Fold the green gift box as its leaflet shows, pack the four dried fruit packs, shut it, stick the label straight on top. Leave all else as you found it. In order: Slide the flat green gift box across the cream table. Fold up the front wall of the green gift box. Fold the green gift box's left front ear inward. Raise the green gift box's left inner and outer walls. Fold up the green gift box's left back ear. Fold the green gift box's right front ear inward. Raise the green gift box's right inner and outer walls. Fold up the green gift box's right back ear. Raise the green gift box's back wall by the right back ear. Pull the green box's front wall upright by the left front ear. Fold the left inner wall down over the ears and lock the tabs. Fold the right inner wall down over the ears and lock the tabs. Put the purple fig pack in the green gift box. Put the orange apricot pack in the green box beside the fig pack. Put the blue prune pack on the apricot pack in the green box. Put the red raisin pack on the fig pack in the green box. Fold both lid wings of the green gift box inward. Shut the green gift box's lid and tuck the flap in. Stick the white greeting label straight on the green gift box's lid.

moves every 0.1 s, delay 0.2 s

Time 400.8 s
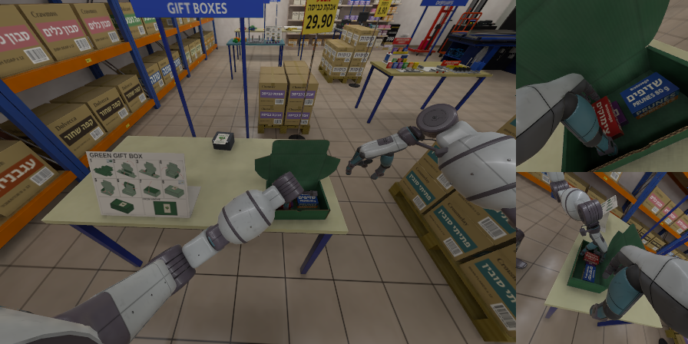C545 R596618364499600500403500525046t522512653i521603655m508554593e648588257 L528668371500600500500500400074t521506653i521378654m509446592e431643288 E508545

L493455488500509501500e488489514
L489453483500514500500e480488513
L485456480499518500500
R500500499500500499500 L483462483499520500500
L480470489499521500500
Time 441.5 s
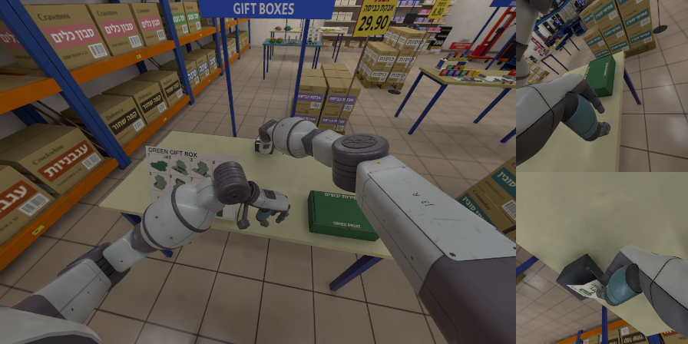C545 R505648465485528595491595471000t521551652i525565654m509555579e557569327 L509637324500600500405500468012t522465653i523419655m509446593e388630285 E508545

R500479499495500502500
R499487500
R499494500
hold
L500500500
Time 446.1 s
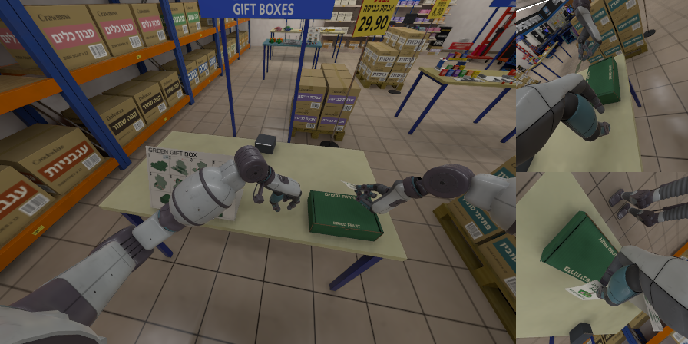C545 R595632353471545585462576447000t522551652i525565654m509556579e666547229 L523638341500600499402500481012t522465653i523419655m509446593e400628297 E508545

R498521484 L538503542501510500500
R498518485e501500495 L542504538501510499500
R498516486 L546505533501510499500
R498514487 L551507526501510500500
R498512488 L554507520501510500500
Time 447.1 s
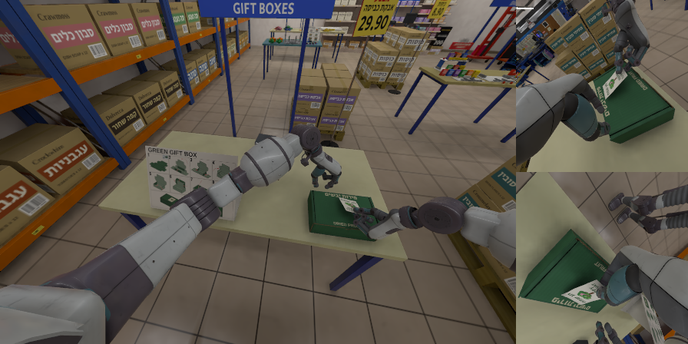C545 R593648339471545584463576447000t522551652i525565654m509556579e666549222 L569644371500600499401500516012t522465653i523419655m509446593e450613321 E508545

hold
Rt506527488
hold
hold
R501500500 L501500500
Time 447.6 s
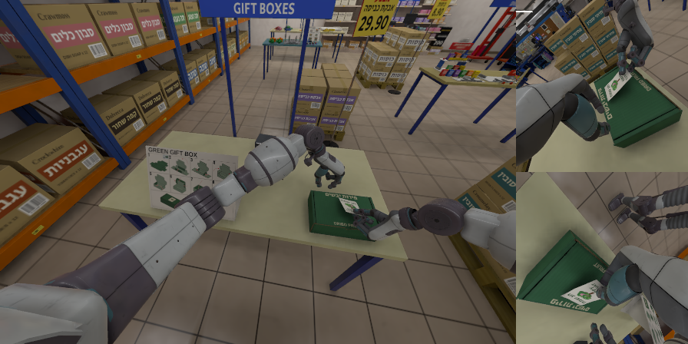C545 R593648339471545584463576446000t522551652i525565654m509556579e667549222 L571644372500600500401500516012t522465653i523419655m509446593e454612321 E508545

R501500500 L501500500
hold
hold
R501500501499498497500
R503499503498495495500
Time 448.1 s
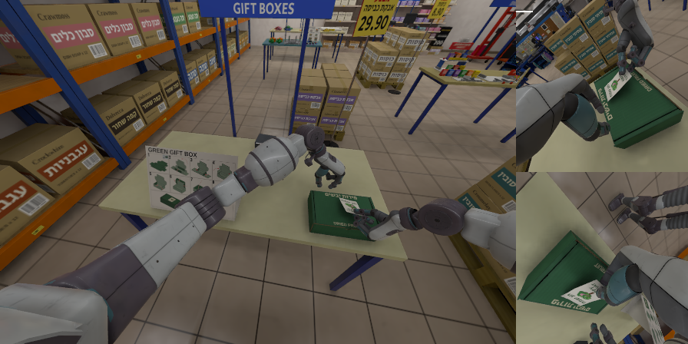C545 R594648339471545584463576446000t522551652i525565654m509556579e667549222 L571644372500600500401500516012t522465653i523419655m509446593e454612321 E508545

R503498505498493493500
R503499504499493493500
hold
R501500501
L500500500
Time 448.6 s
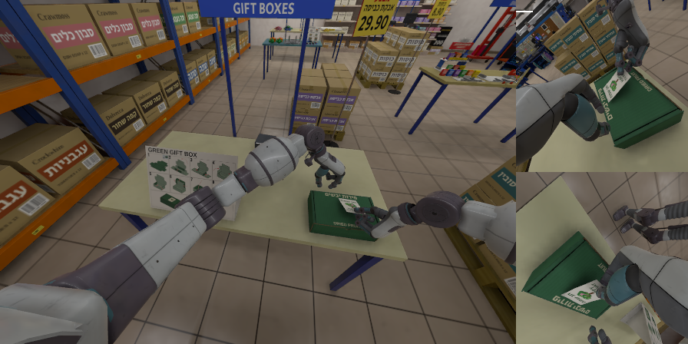C545 R595648340467550580475578442000t522551652i525565654m509556579e666549224 L571644371500600500401500516012t522465653i523419655m509446593e454612321 E508545

hold
hold
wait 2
R499499500
hold
R499500500
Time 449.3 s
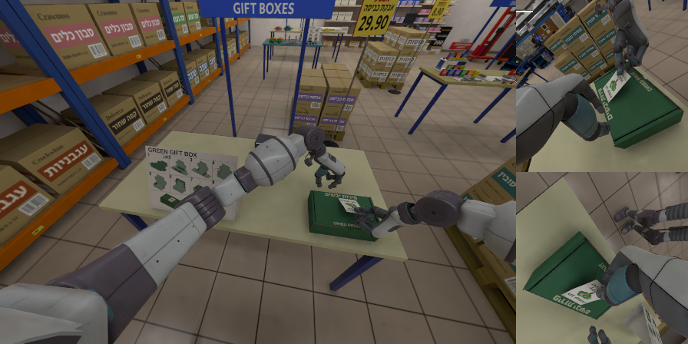C545 R595648340468550580475578442000t522551652i525565654m509556579e666549225 L571644372500600500401500516012t522465653i523419655m509446593e454612321 E508545

hold
hold
hold
R499499501499499499500 L514501494
R498499502499499497500 L529502488
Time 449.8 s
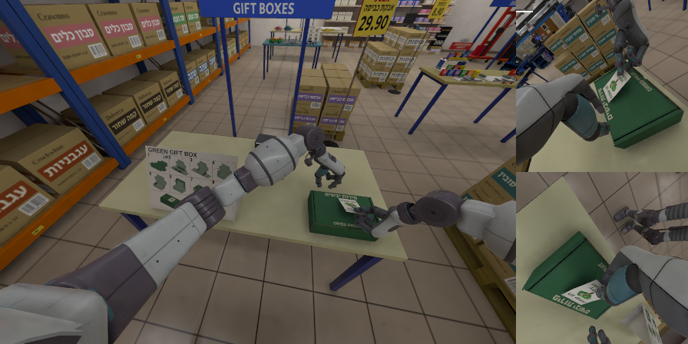C545 R594648340468550580475578442000t522551652i525565654m509556579e666549225 L571644372500600500401500516012t522465653i523419655m509446593e454612321 E508545

L539502484
L538502485
L538502485500500500500e524488503
L536502485e518480509
L528507487e511480510
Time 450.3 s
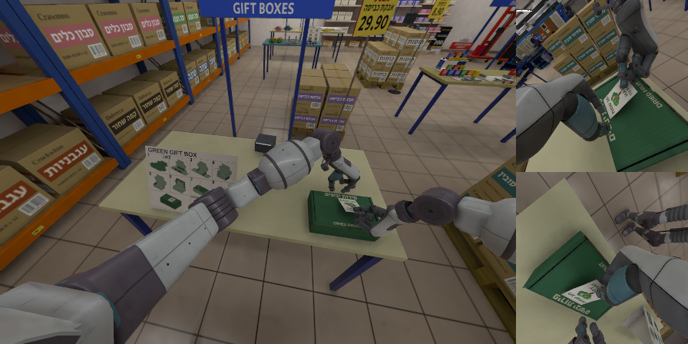C545 R594648340468551580478578441000t522551652i525565654m509556579e666549227 L585645366500600500401500516012t522465653i523419655m509446593e464612320 E508545

L520515488e506487507
L510520492e499493506
L503519495e496499502
L498517498
L497514498
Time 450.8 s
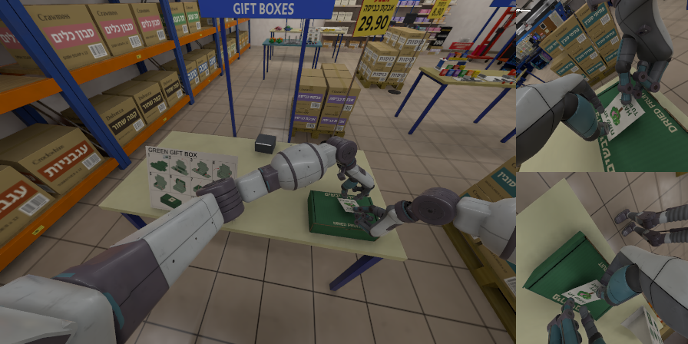C545 R594648341468551580478578441000t522551652i525565654m509556579e666549227 L596651360499600500401499516012t522465653i523419655m509446593e469604324 E508545

L497513500
L498512500
L498510500
Lt499500500i499498500
hold
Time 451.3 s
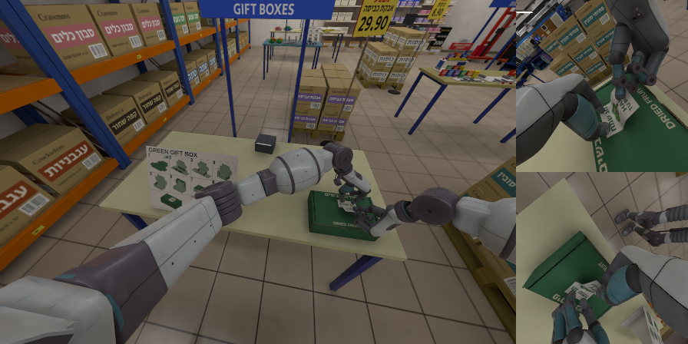C545 R594648341468551580478578441000t522551652i525565654m509556579e666549228 L596656360501600500401501516012t522465653i524420655m509446593e468606323 E508545

hold
Lt500500501
R501499502t503514495i503485494 Lt500497500i500503500m500500499
R501499503t500499500i500499500 Lt501492498i501508498m500500496
R501499504i499500500 Lt501488497i502512497
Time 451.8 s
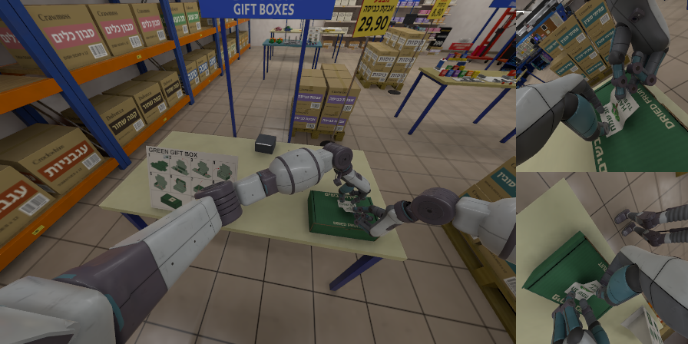C545 R594648341468551580478578441000t522551652i525565654m509556579e666549228 L596656360501600500401501516011t521464653i523419654m509446593e468606323 E508545

R501500504i499501500 L499510501t501492498i501509498m500500496
R501499505t500500499 Lt500498500i500504500m500500496
R501498505i500502500 Lt500501501i500497501m500500496
R501498504t500496500i499506500m500500501 Lt500503501i499495501m500500496
R501497502t500490501i498512500m500499506 Lt500505501i499494501m500500496
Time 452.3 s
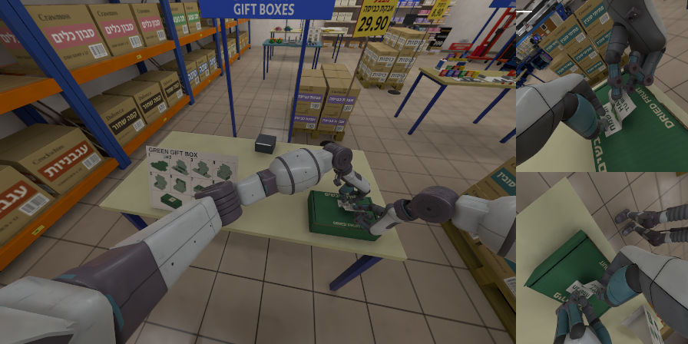C545 R594648342468551580478578441000t522548652i525566654m509556579e666549228 L596657360500600500401500516000t522457651i525429653m509445587e469606323 E508545

R500497501t500490501i498515500m500498509 Li499494502m500500499
R500497500i498514500m500499508 Lt500506502i499493502m500500501
R499499496i498510500m500501505 Lm500500504
R498499492i498507500m500501504 Lt499506502m500500504
R497500488i499502500 L499508501t499506502m500500504
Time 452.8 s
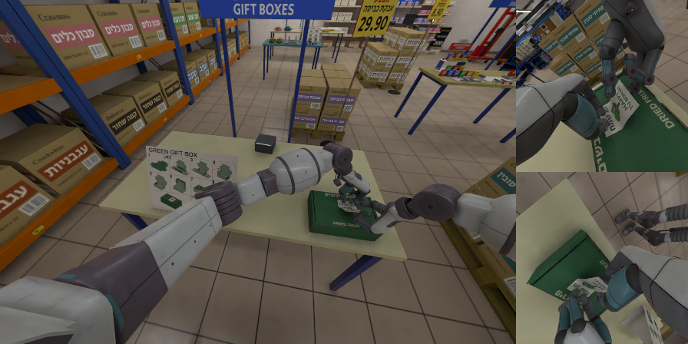C545 R595646343468551580478578441009t522538653i524581654m509554587e666549228 L596657360500600500401500516000t522457651i525428653m509445584e468606323 E508545

R498500485i499498500m500500503 Li499495501m500500503
R498499482i500496500 Lt499505501i499496501
R498498481i500495500m500500502 Lm500500502
R497494479i500495500
R497489477i500495500 Lt499505501i499497501m500500503
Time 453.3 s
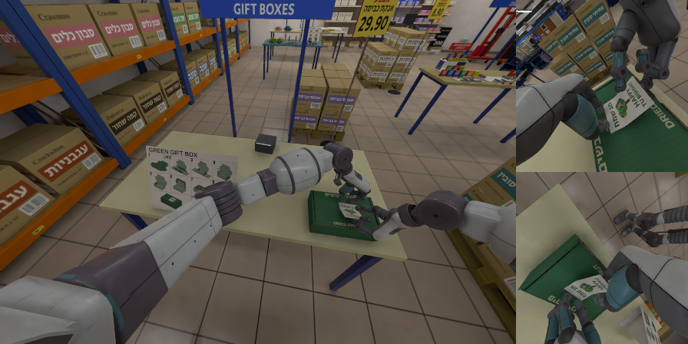C545 R593646336468551580478578441011t522538653i523584655m509555592e667549223 L596656360500600500401500516006t522460652i524422654m509446589e469606323 E508545

R497488480 Li499496501
Ri500497500 Lt499506502i499495502
R500499498
Lt499507502i499494502
Lt499508501i499493501
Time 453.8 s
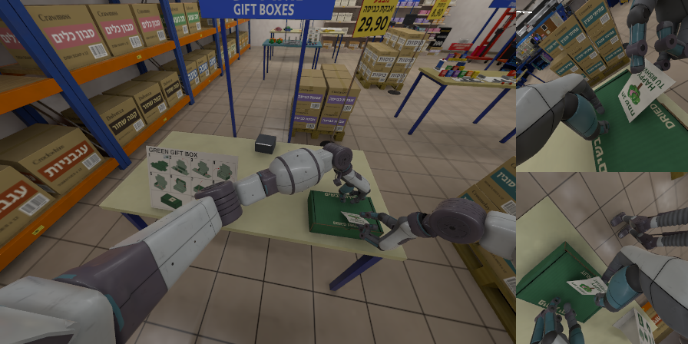C545 R592642327468551580478578441008t522538653i523578655m509555593e668547214 L596656360501600500401501516007t522461653i523422654m509446592e469606324 E508545

Lt499509501i499492501
Li499491501
R501501502 Lt499510502
R502501502 Li499491502
Lt500510502
Li499492502
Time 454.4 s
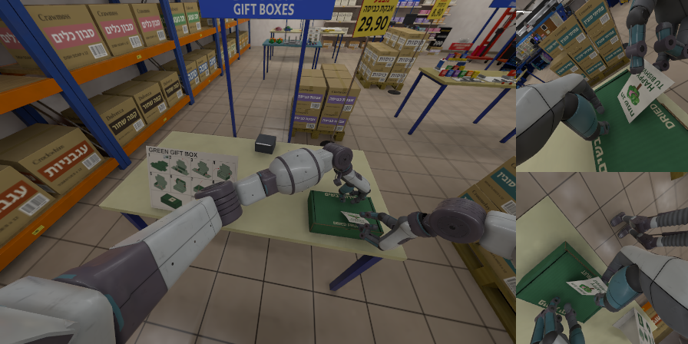C545 R592642327468551580478578441008t522538653i523577655m509555593e667547214 L596656360501600500401501516009t521463653i523420654m509446592e468606323 E508545

Ri499501500
Ri499501501 Li498492501
L499508501
R501498502 L501499501i498492501
R501496504 L503489502499500501500
R503494510 L505481507496500501500t500503501e508481510
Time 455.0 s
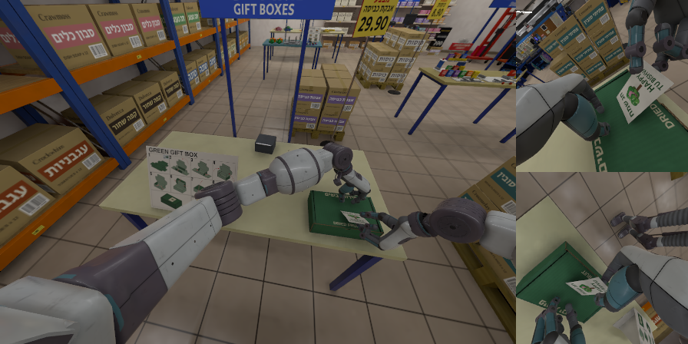C545 R592642327468551580478578441008t522538653i523579656m509555593e668547214 L596656360501600500401501516013t521466653i523418655m509446592e469606323 E508545

R504494517i500500499 L505477514492500501500t500495499i500504499e513469515
R505495522 L504481521488500502500t500493499i501507499e520464515
R505498523e499498519 L504486522487500502500e525466510
R505501523 L504492515491500501500e519478505
R505502523
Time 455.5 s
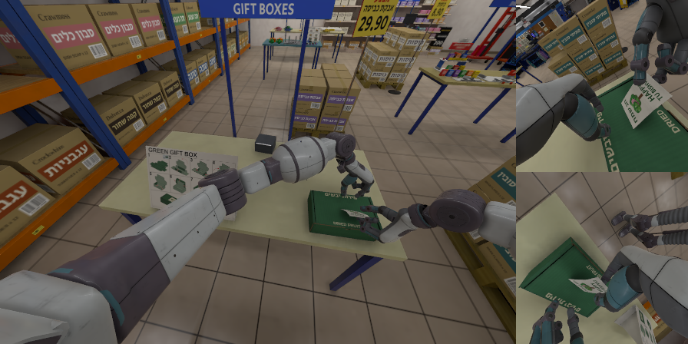C545 R593639333468551580478578441008t522538653i523578655m509555593e667547217 L597648364498600490401500516017t521468654i522416655m509446592e473596328 E508545

R502507518 L500501499
R502508514
R501511506
R500513499
R500515494
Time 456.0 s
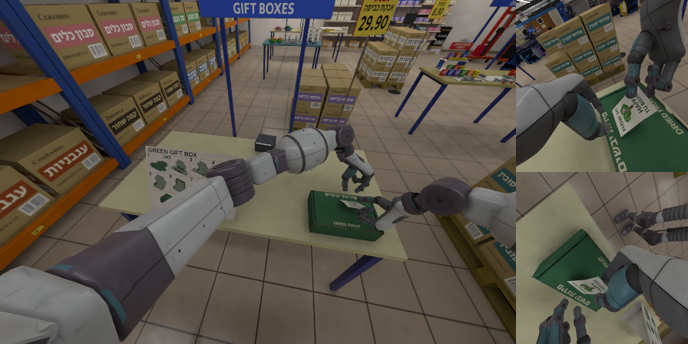C545 R595641343468551580478578441008t522538653i523578655m509555593e666547226 L598645368497598483401500516013t521465654i523419655m509446592e478590329 E508545

R499513494
R499513493
R499513493
R499514494
R499512496
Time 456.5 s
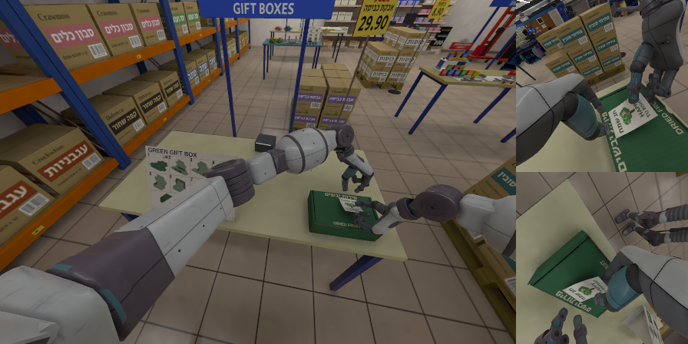C545 R595647341468551580478578441008t522538653i523578655m509555593e666549227 L598645368497598483401500516013t521465654i523419655m509446592e478590329 E508545

R500509497
R500504498
hold
hold
hold
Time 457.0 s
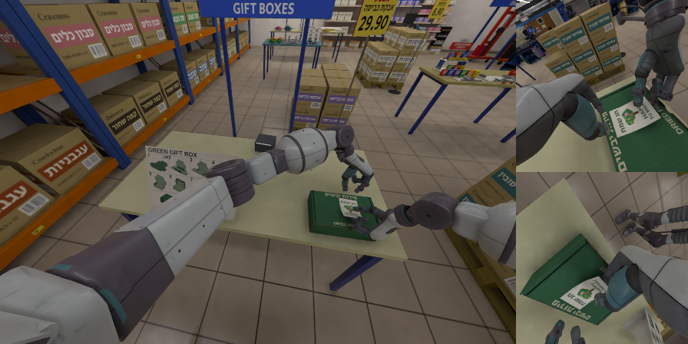C545 R595652339468551580478578441008t522538653i523579655m509555593e666550226 L598645368497598483401500516013t521465654i523419655m509446592e478590329 E508545

hold
Ri500499500
R499500499 L499500500
hold
hold
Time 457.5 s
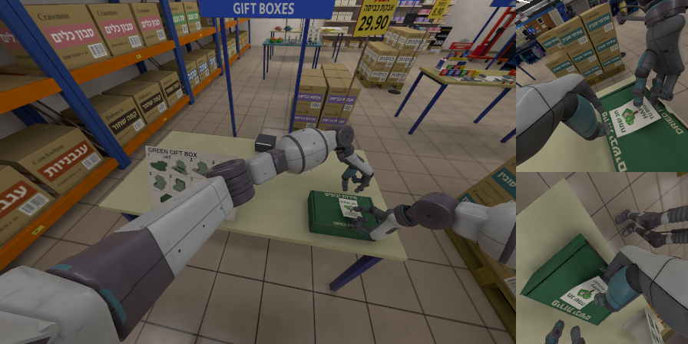C545 R595652339468551580478578441008t522538653i523579655m509555593e666550227 L598645368497598483401500516013t521465654i523419655m509446592e478590329 E508545

hold
R500500500500498500500i499501500
R500500500500497500500
R499500500500496500500
R499500500500496500500
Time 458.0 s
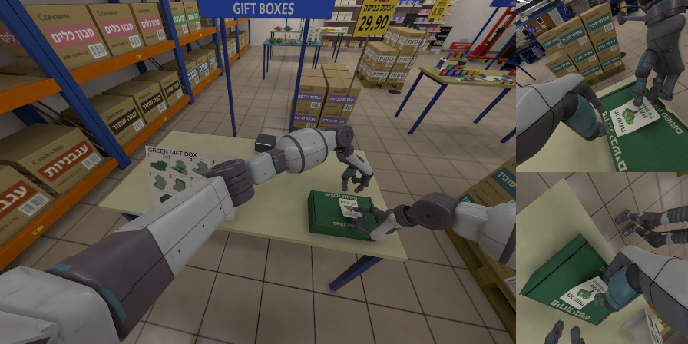C545 R594652339468551580478578441008t522538653i523578655m509555593e666550226 L598645368497598483401500516013t521465654i523419655m509446592e478590329 E508545

R499500500500497500500
hold
Ri499501500
hold
hold
